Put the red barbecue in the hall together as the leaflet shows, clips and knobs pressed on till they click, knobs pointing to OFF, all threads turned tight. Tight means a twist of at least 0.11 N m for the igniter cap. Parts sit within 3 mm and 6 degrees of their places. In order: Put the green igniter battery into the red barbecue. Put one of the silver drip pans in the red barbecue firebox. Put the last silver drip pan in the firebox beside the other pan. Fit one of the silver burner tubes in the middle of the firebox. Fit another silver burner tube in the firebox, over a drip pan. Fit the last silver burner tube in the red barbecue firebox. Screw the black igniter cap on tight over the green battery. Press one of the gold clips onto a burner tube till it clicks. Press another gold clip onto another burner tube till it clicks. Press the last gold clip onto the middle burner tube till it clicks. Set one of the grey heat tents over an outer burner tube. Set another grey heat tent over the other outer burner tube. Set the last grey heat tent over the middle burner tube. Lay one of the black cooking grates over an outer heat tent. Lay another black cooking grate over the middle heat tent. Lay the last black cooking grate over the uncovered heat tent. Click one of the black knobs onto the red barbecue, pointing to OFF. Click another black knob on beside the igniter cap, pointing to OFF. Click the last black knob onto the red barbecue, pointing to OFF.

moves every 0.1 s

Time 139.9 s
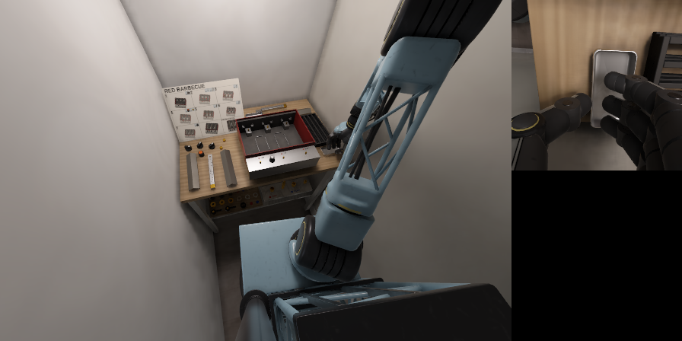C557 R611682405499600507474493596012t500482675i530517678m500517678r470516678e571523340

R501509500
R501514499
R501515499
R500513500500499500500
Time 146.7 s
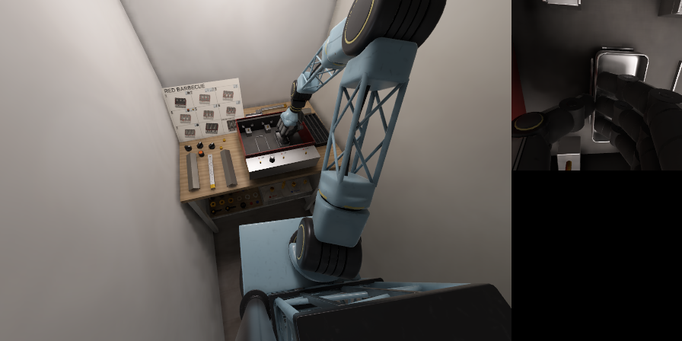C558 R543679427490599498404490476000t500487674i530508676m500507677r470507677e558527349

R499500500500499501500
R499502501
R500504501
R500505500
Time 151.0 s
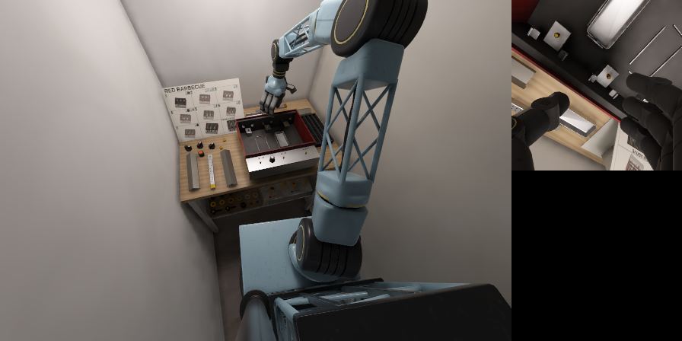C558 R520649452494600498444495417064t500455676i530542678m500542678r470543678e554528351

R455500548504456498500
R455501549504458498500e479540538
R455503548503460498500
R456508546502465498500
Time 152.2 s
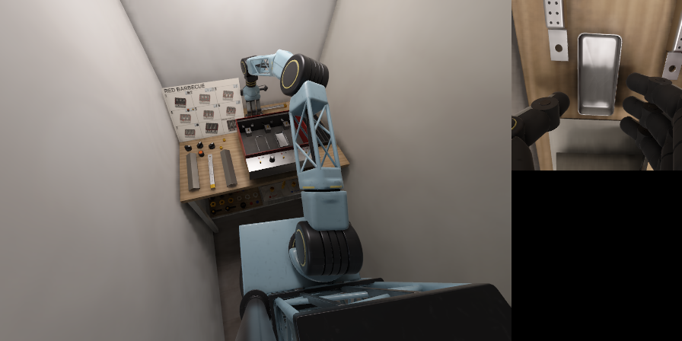C558 R491680483500600500524500403064t500455676i530542678m500542678r470543678e536573383

hold
hold
hold
R500506500500499500500
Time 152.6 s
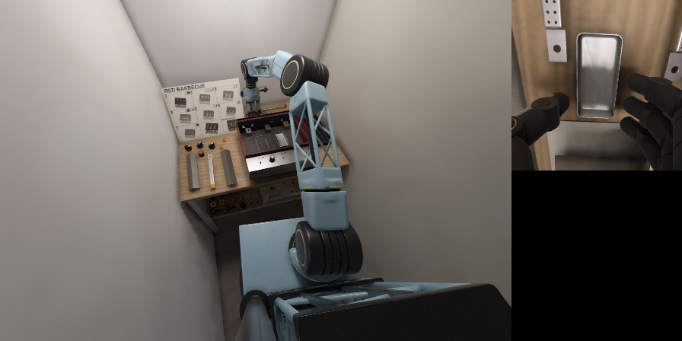C558 R491681483500600501524501403064t500455676i530542678m500542678r470543678e536573383

R500512500
R500516500
R500514500
R501512500501500501500
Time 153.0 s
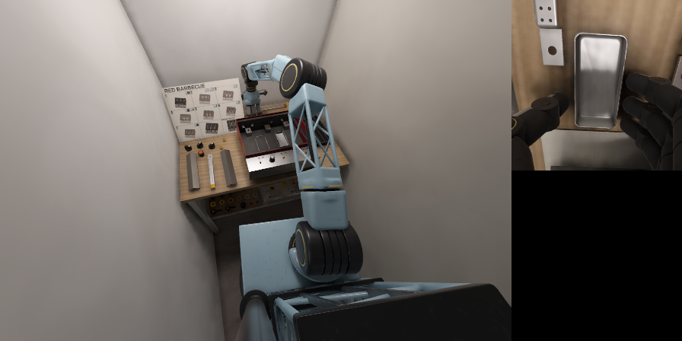C557 R491687483500600500525500403064t500455676i530542678m500542678r470543678e536576384

R501509500
hold
R499501499
hold
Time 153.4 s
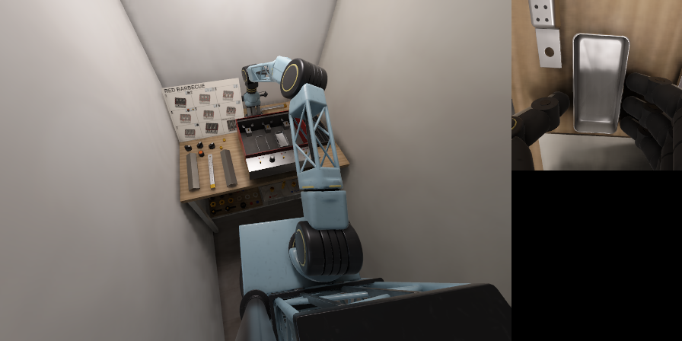C558 R491689483499600501525501403064t500455676i530542678m500542678r470543678e537576385

R500500500
Rt500502500i500498500m500498500r500498500
Rt500505500i500495500m500495500r500495500
Rt500509500i500492500m500492500r500492500
Rt500505500i500495500m500495500r500495500
Rt500505500i500495500m500495500r500495500
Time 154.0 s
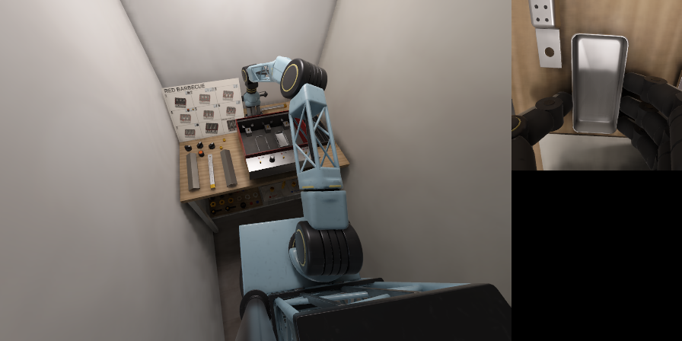C558 R491689483499600501525501403053t500460676i530536678m500536678r470536678e537576385

Rt500505499i500498500m500498500r500498500
Rt500515497i500493499m500493499r500493499
Rt500525492i500488497m500488497r500489497
R500498500t500527492i500486497m500486497r500487497
R500488500t500527491i500485496m500485496r500485496
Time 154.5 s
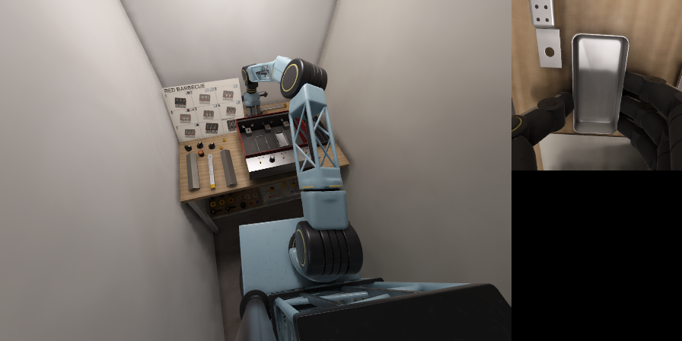C558 R491689483499600501525501403050t500463675i530536678m500536678r470536678e537576385

R500474500t500526492
R500458500r500485497
R500447500
R500439500
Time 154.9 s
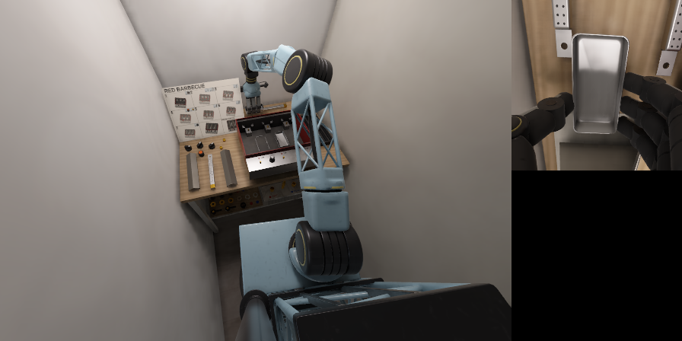C558 R491671483499600502525502403050t500463675i530536678m500536678r470536678e537569382

R501437498499501499500
R503441488499507499500
R506451476499514500500
R510470461499524500500
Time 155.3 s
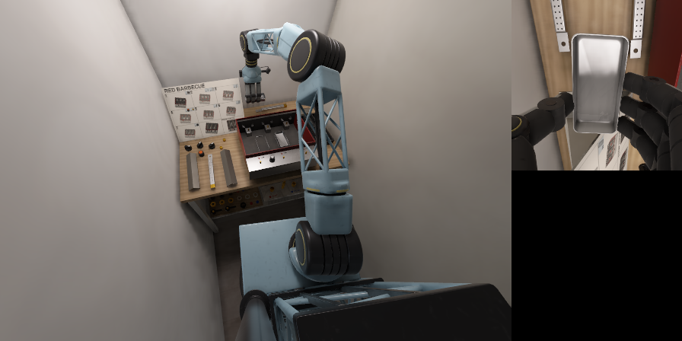C557 R493648477499600501511501401050t500463675i530536678m500536678r470536678e538555374

R513488452499532500500
R513499447499538500500
R513499446499542500500
R513500447499545500500
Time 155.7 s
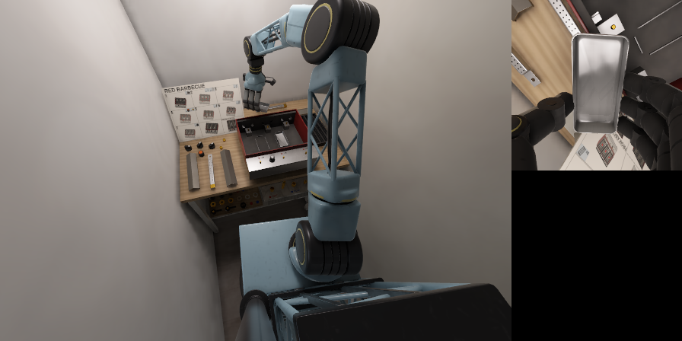C557 R498647455499600501457501410050t500463675i530536678m500536678r470536678e541535359

R513501448499545500500
R513504446499545500500
R514508444499544500500
R513522447498538500500
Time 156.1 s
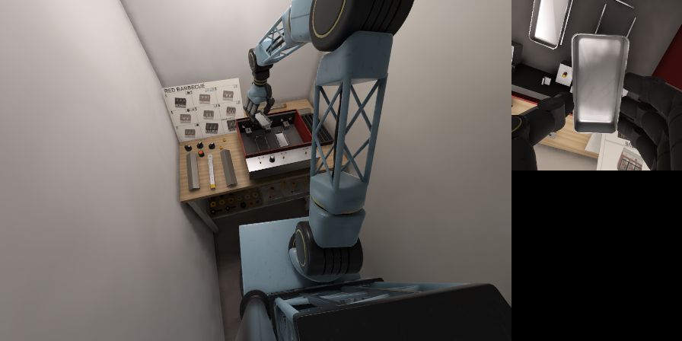C557 R503650433500600502412500453050t500463675i530536678m500536678r470536678e539521342

R511537455498530500500
R508549471499519500500
R503553486499509499500
R501546496e490517523
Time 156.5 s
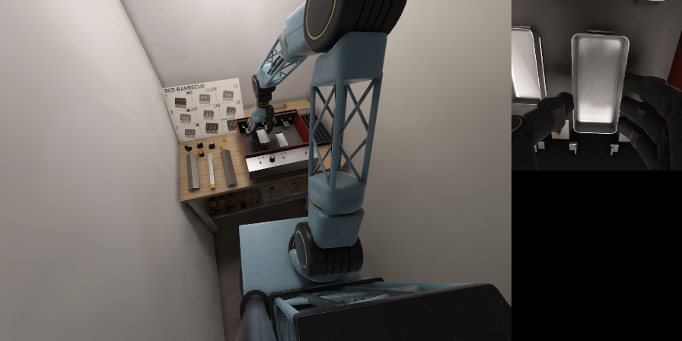C557 R506670422500600500403500476050t500463675i530536678m500536678r470536678e536521342

R500534500e492514518
R500518500
hold
hold
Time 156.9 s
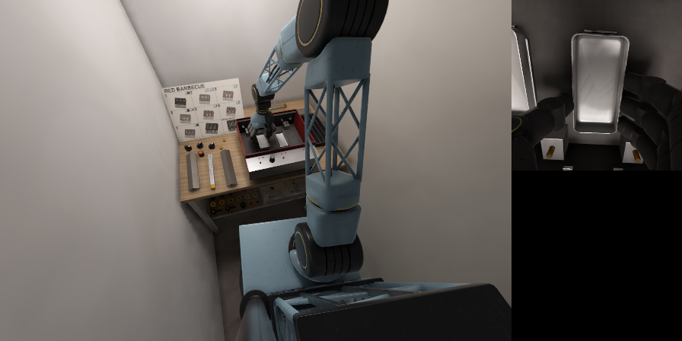C558 R506677422500600500403500476050t500463675i530536678m500536678r470536678e534525347

hold
hold
R500501500
R500501499501500501500
R500503499
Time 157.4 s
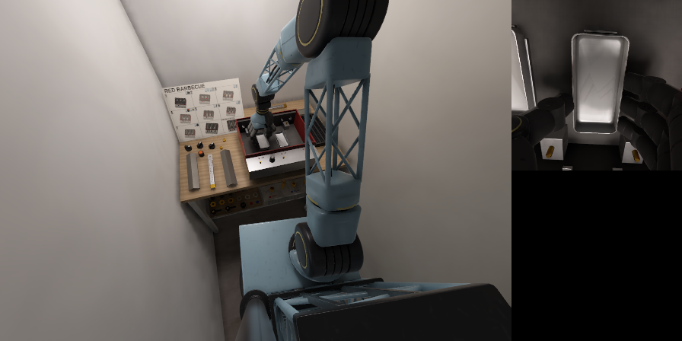C558 R506677422500600500403500475050t500463675i530536678m500536678r470536678e534525347

R501504499
R501506500
R500506500
R500506500
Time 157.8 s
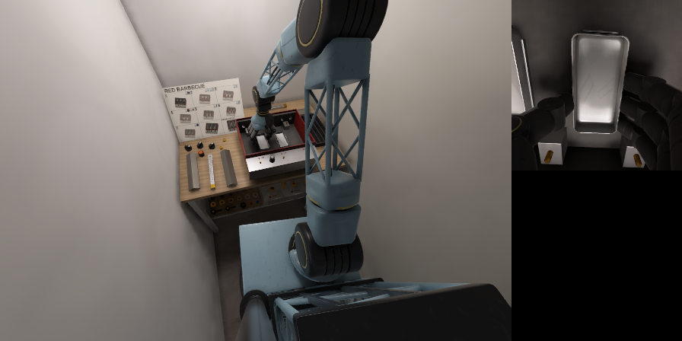C558 R506680422500600501403500475050t500463675i530536678m500536678r470536678e534526348

R500506500
R500506500
R500505500
R500505500
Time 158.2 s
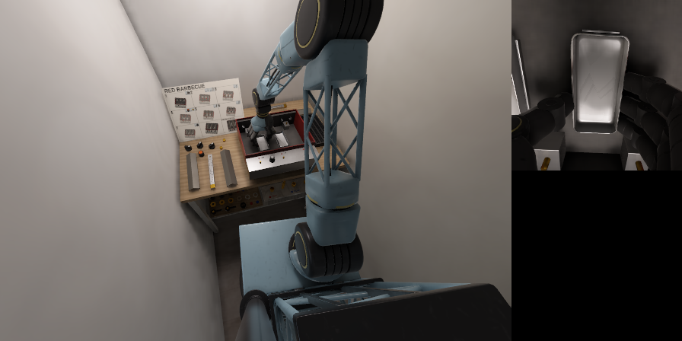C558 R506682422500600501403500475050t500463675i530536678m500536678r470536678e534527349

hold
R500500500
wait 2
R501500500
hold
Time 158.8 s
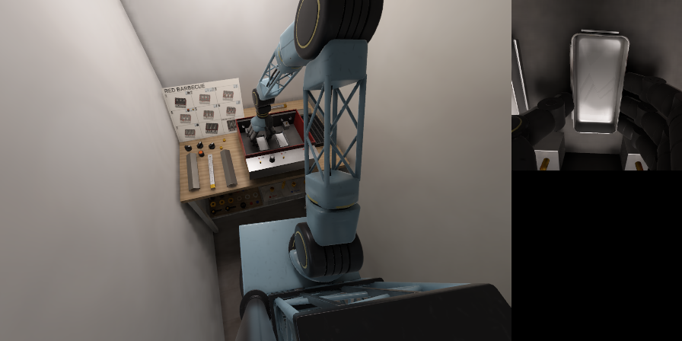C557 R506682422499600501403500475050t500463675i530536678m500536678r470536678e534527350

hold
Rt500521494i500488497m500488497r500488497
Rt500508498i500495499m500495499r500495499
Rt500499500i500501500m500501500r500501500
hold
Ri500501500m500501500r500501500
Rt500500499i500501500m500501500r500501500
Rt500498500i500502500m500502500r500502500
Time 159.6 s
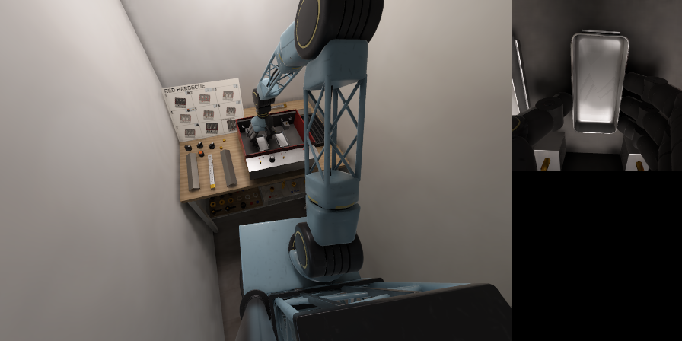C557 R506682422499600501403500475055t500460675i530538678m500538678r470538678e534527350

Ri500502500m500502500r500502500
R500499499i500502500m500502500r500502500
R500493499i500501500m500501500r500501500
R500484500
R498470500
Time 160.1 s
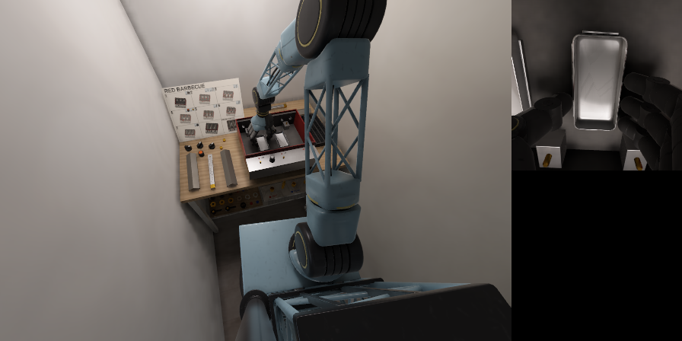C558 R506679422500600501403500475057t500459676i530540678m500540678r470540678e534525348

R496459497
R488451491
R478450484
R466457476499501500500
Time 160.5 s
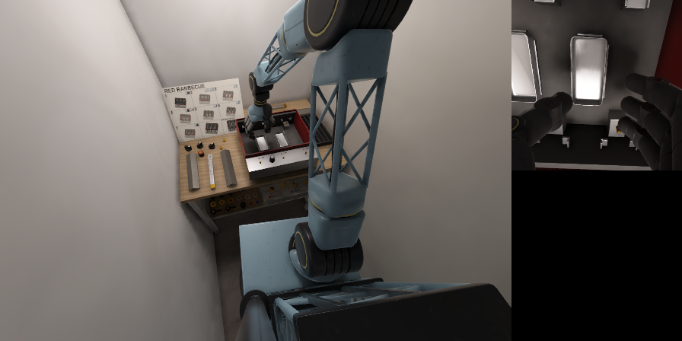C557 R503663420499600501403500475058t500459676i530540678m500540678r470540678e534517336

R458468469
R453480465
R450489464
R449496463499501500500
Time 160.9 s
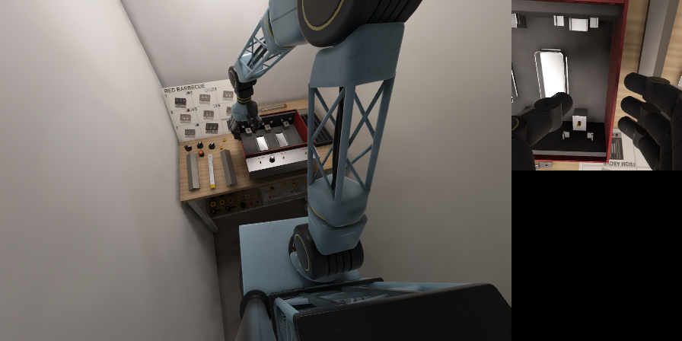C557 R483651405499600501403500476058t500459676i530540678m500540678r470540678e529511325

R449500463
R449504463
R450508463499501501500
R451514464
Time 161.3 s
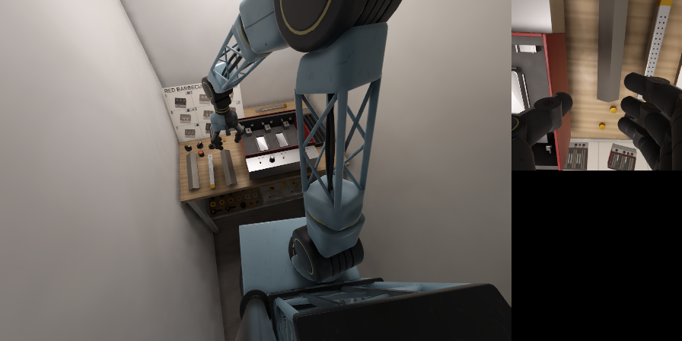C557 R462652390499600500402500478058t500459676i530540678m500540678r470540678e521511321

R452519466
R456528468
R461537471
R471544478500500501500
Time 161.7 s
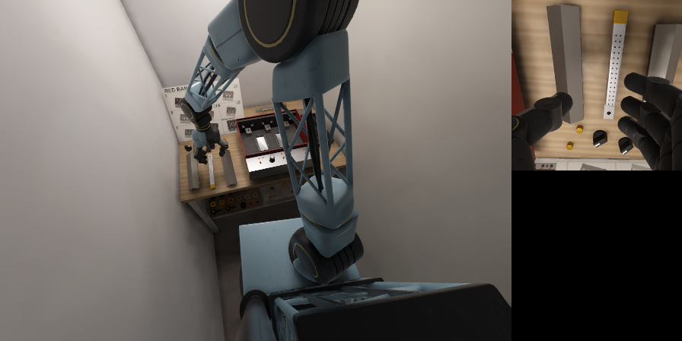C557 R443663377499600500402499478058t500459676i530540678m500540678r470540678e509515324

R481546486e470519515
R490540492
R496530496
R500516499
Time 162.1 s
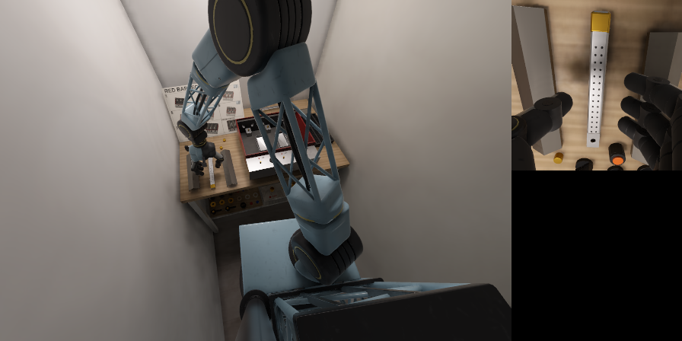C557 R438680372499600500402499479058t500459676i530540678m500540678r470540678e499522329

R501506500
hold
hold
Rt500507500i500491500m500491500r500491500
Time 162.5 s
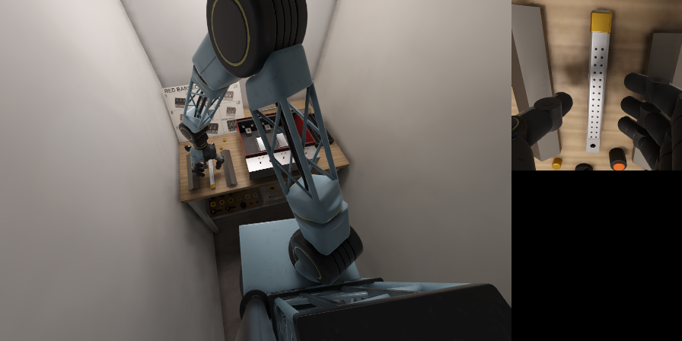C558 R438682372498600500402498478057t500459676i530540678m500539678r470539678e499523330

Rt500515501i500491501m500491501
Ri500491501m500491501r500491501
Rt500509500i500491500m500491500r500491500
hold
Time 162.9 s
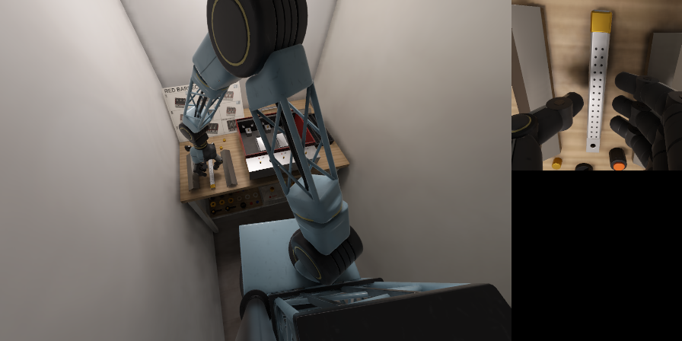C557 R438681372498600500402498478032t500472676i530528678m500528678r470528678e499523330

hold
hold
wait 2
R500506500t500501500i500499500m500499500
R500512500
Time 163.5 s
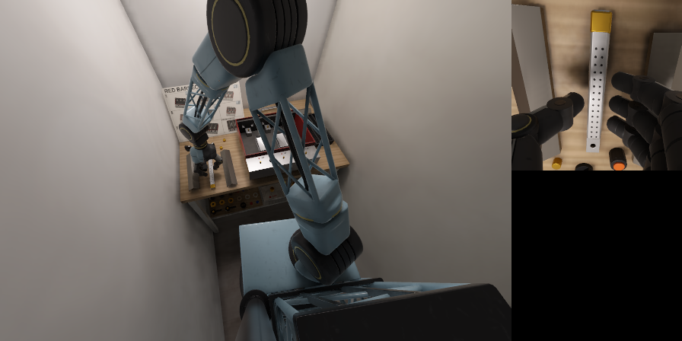C557 R437682372498600500402498478029t500473676i530525678m500525678r470525678e498523331

R500516500
R500515500
R500512500
R500509500
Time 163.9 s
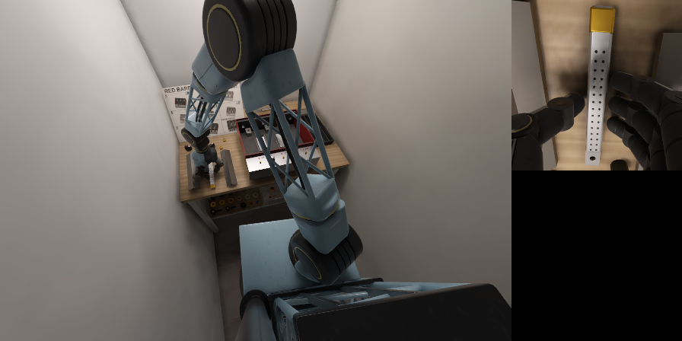C557 R437688372498600500402498478027t500473676i530524678m500524678r470525678e495526333

hold
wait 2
R500500500
Rt500502500i500498500m500498500r500498500
Rt500505500i500495500m500495500r500495500
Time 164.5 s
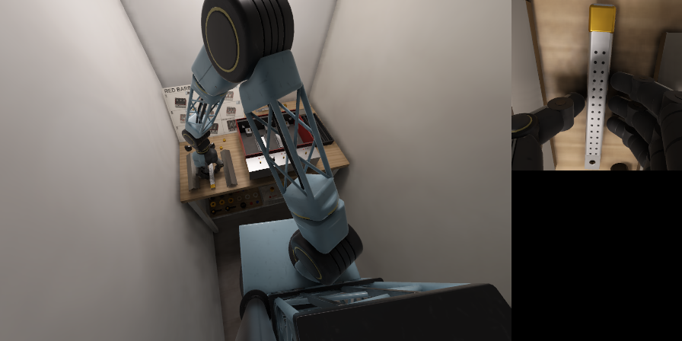C557 R437689372498600500402498478027t500474676i530524678m500524678r470525678e495527334

Rt500505500i500495500m500495500r500495500
Rt500505500i500495500m500495500r500495500
Rt500500499i500499500m500499500r500495500
Rt500506498i500497499m500497499r500497499
Rt500516494i500492497m500492497r500493497
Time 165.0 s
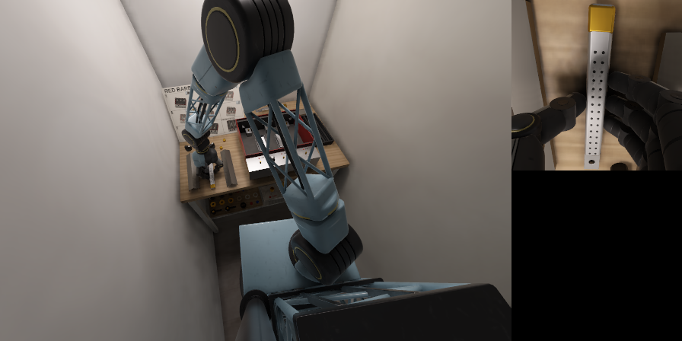C557 R437689372498600500402498478021t500476676i530521678m500520679r470520679e495527334

Rt500525489i500488495m500488495r500489495
R500498500t500526488i500487495m500487495r500488495
R500488500i500486495m500486495r500487495
R500476500
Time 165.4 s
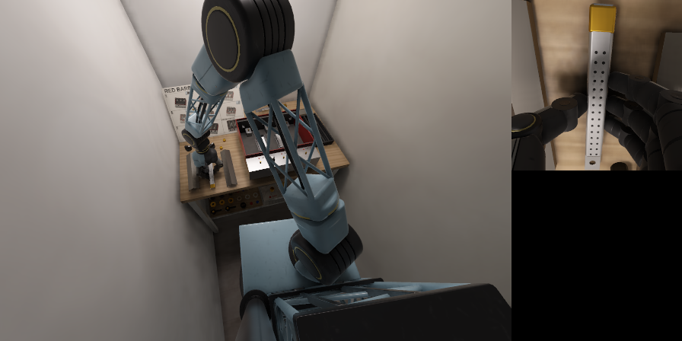C558 R437688372498600500402498478018t500478675i530520678m500520678r470520678e496526333

R500459500
R501447501
R504438503
R511436506
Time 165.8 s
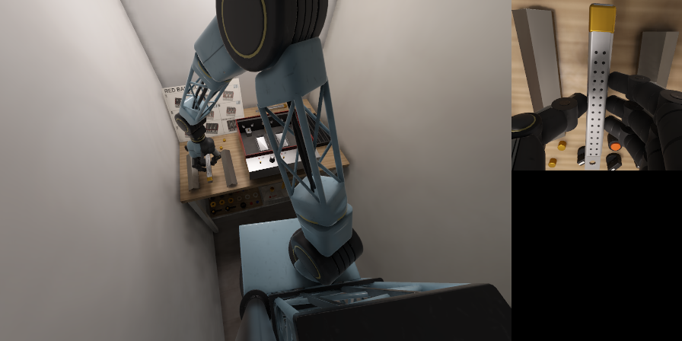C557 R438668373498600500402498478018t500478675i530520678m500520678r470520678e505517324

R525444513
R540455521
R552471528
R557484532
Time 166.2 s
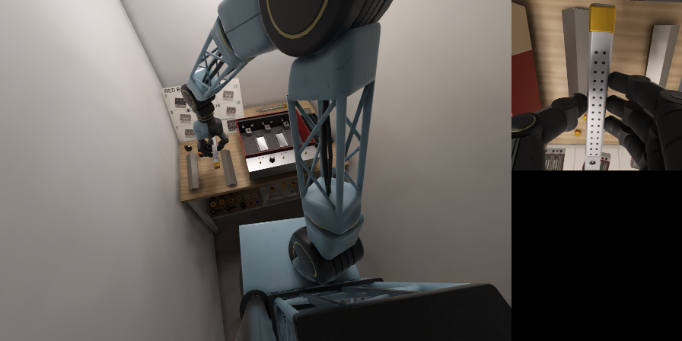C557 R452649380498600501402498478018t500478675i530520678m500520678r470520678e519509316

R560494533
R561498533499499499500
R561499532
R560499532
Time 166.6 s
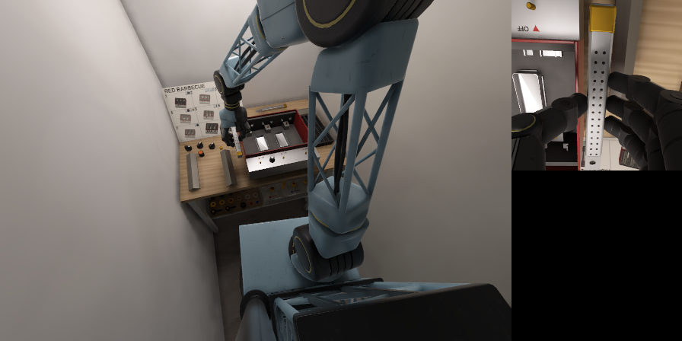C557 R477647394498600499403498477018t500478675i530520678m500520678r470520678e528508318

R560500532
R560500533501499500500
R560500533e516504510
R560501532
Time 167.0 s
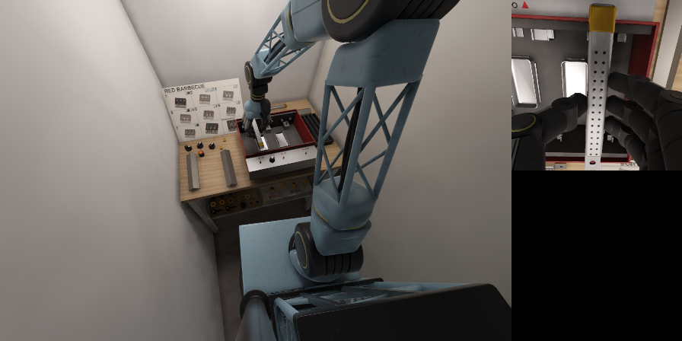C558 R502647407498600500403498476018t500479675i530520678m500520678r470520678e537509321

R557506531
R552516528
R533533518
R513547506
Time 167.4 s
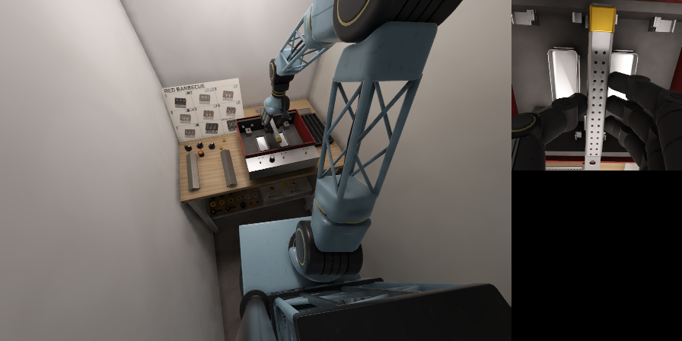C558 R522654418498600500403498476018t500479675i530520678m500520678r470520678e543513330

R501545500
R499533499
R499516499
hold
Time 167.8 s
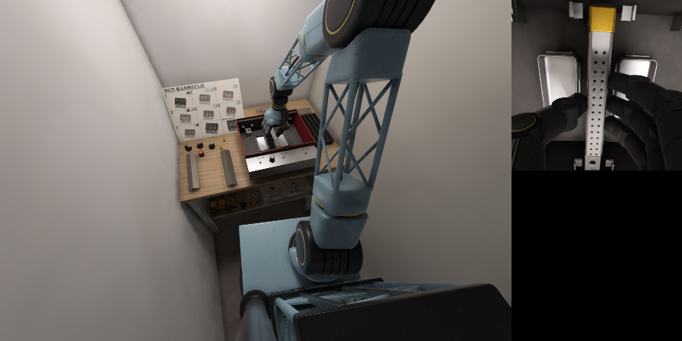C558 R523668418498600500403498476018t500479675i530520678m500520678r470520678e543518338

hold
hold
hold
R499501499499499501500
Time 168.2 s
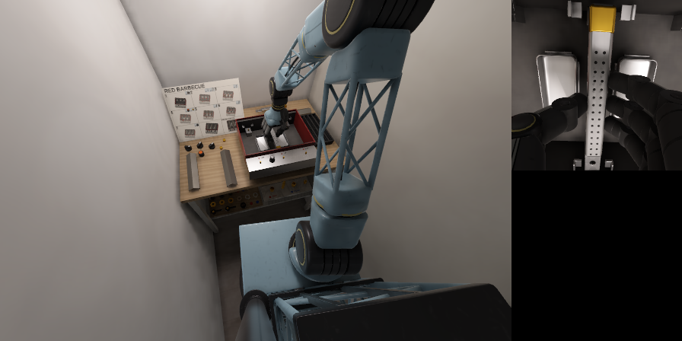C558 R523669418498600500403498476018t500479675i530520678m500520678r470520678e543518338

R500502499499499502500
R500503500
R500504500
R500506500
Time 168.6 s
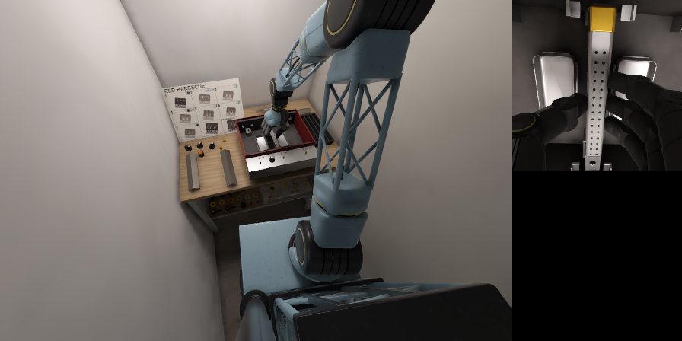C557 R522670418497600499403497475018t500479675i530520678m500520678r470520678e544519340

R501506500
R501506500
R500505500
R500505500
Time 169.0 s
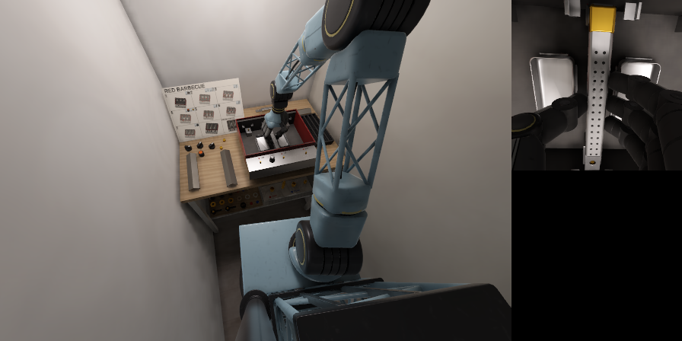C557 R523673418497600499403497476018t500479675i530520678m500520678r470520678e544520341

R500505500
R500505499
R500506499
R500505500t500524490
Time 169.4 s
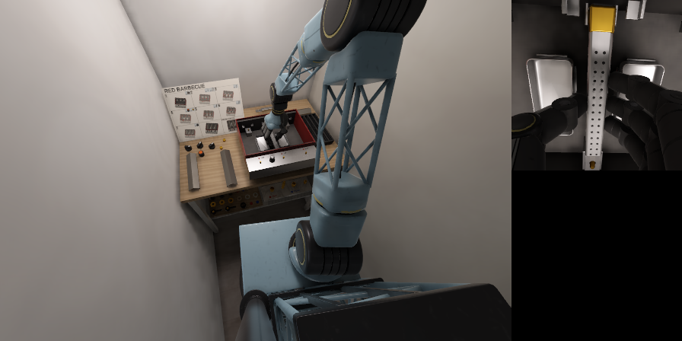C558 R523675418497600499403497476018t500479675i530520678m500520678r470520678e544521342

R500505500
R500503500
R500499500
hold
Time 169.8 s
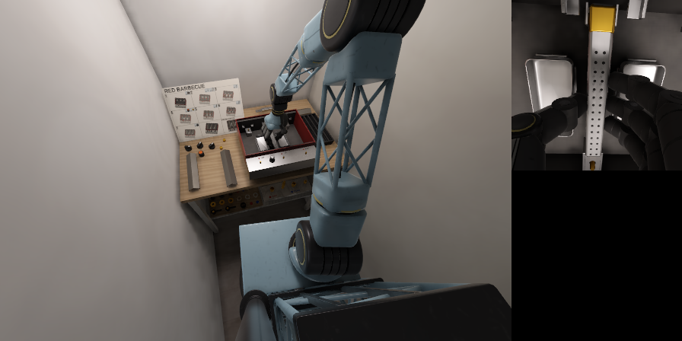C558 R523676418497600499403497476018t500478675i530520678m500520678r470519678e544521343

hold
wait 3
R500500500t500516494i500491497m500491497r500491497
Rt500504499i500498499m500498499r500498499
R500497500t500499500i500501500m500501500r500501500
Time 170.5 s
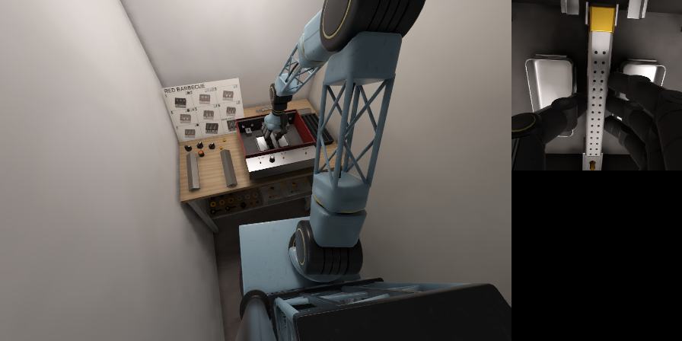C557 R523676418497600499403497476019t500478676i530520678m500520678r470520678e544521343

R500489500
R500477500i500501500m500501500r500501500
R500462500t500500499
R500453505499504500500
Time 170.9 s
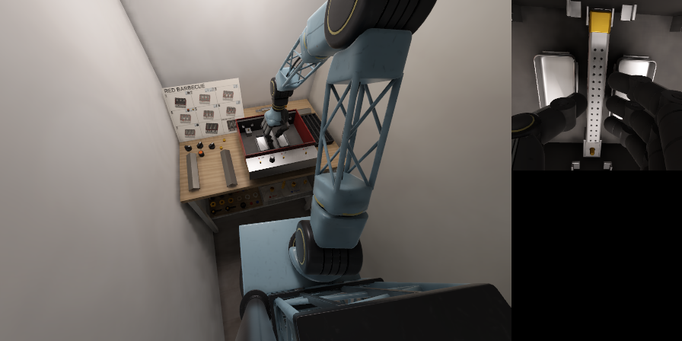C558 R523667418497600500403497475021t500477675i530522678m500521678r470521678e544517338

R499452520497513499500t500499500
R498460537495524497500r500501500
R498476550493534495500
R497491554491540494500
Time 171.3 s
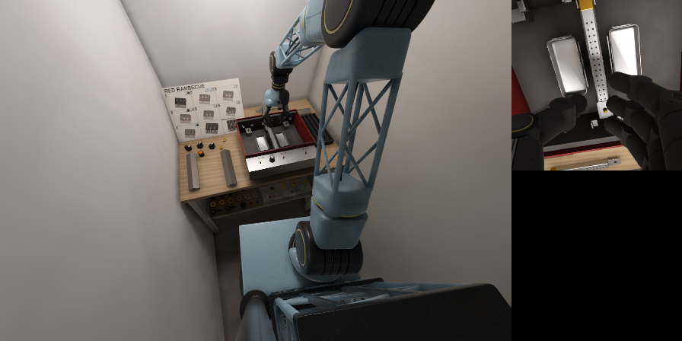C557 R522650431499600494400499506022t500476675i530522678m500522678r470522678e541519339

R497500553491542493500
R497503550493542491500
R498504547494541490500
R498506545495539490500
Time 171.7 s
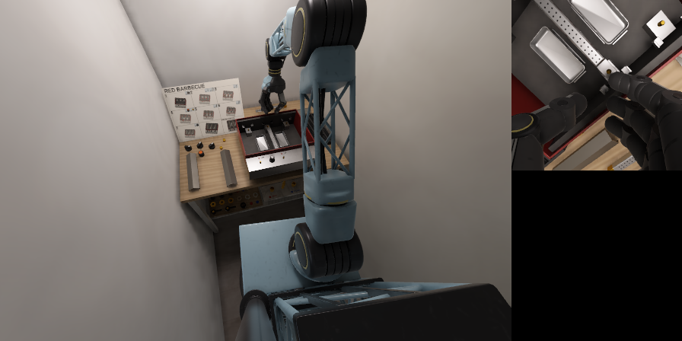C557 R521650451503598482421513560022t500476675i530522678m500522678r470522678e532535358

R498511542495533490500e488551541
R497515538496528491500e493552538
R499518535497526491500e494554535
R499528531498522492500
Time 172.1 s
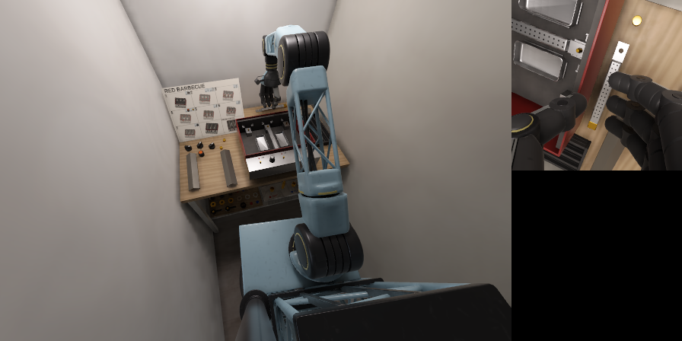C558 R521655466506596474455526586022t500476675i530522678m500522678r470522678e528556374

R499541527498519493500
R499551520499513495500
R500556510500507497500
R500549502
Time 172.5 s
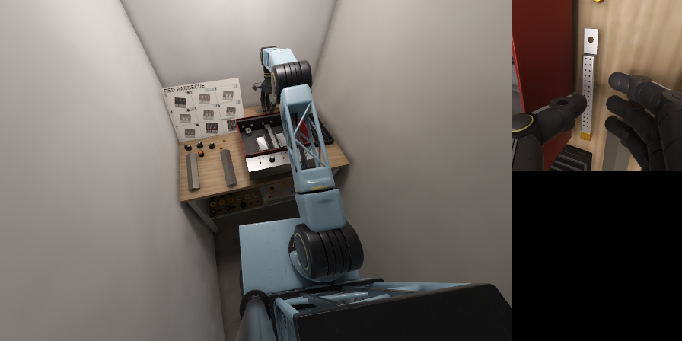C558 R520673474507595470475531592022t500476675i530522678m500522678r470522678e526577384

R500537499
R500523500
hold
R500502500
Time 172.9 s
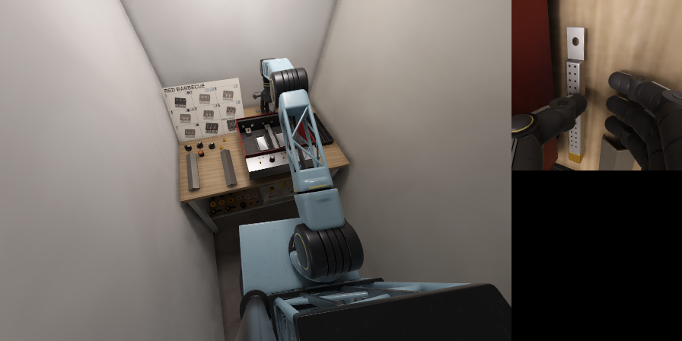C558 R520684475508595470475530592022t500476675i530522678m500522678r470522678e526582386

hold
hold
Rt500481501i500486495m500486495r500486495
hold
